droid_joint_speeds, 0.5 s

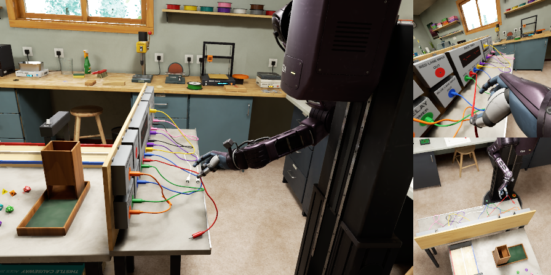R joints -36 7 -18 112 -71 -55 154, 298 -189 158, 80 7 -59, 9 -100 0, 29, tips 10 10 105, 17 67 106, 6 37 58, -8 35 51, -18 34 46. Torso joints 880. Base. Camera 355 652 611, -9 -92 -38, -100 7 6

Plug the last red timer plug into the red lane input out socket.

[0.02, -0.04, -0.01, -0.03, -0.07, -0.01, 0.05, 0.58, 0.000, 0.000, 0.000, 0.000, 0.000, 0.000, 0.000, 0.000, 0.000, 0.000, 0.000, 0.000, 0.000, 0.000, 0.000, 0.000, 0.000, 0.000, 0.000]
